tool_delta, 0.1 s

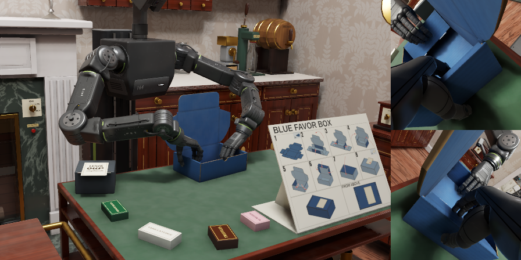R -3 505 1476, 13 99 11, 76 -17 63, 41, tips 13 13 104, 18 66 105, 3 67 105, -11 67 102, -23 67 92. L 156 540 1593, 3 100 1, 80 -3 60, 45, tips 12 -11 104, 18 -69 105, 3 -69 105, -11 -68 102, -23 -70 92. Base. Camera 556, 1 26 97, 100 -4 0

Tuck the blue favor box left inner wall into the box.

R499499518522500500499t500500500i500499500m500499500r500500500l500501500 L500501508498501500502t500500500i500495500m499500502r500500500l500500500 B500500500
